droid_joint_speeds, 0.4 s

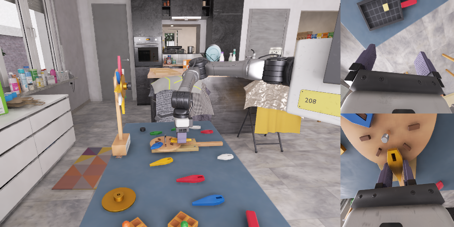R joints 93 75 -112 117 -99 72 72, 410 -398 799, 0 0 -100, -47 -88 0, 28. L joints 87 54 -63 110 -79 95 -10, 488 235 1048, 10 -30 -95, -93 -37 2, 94. Torso joints 223. Base. Camera 857 248 1159, -49 -82 -30, -85 52 -1

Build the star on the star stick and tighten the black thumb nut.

[-0.02, 0.00, -0.01, 0.00, -0.03, -0.04, 0.03, 0.60, 0.00, 0.00, 0.00, 0.00, 0.00, 0.00, 0.00, 0.00, 0.000, 0.000, 0.000, 0.000]
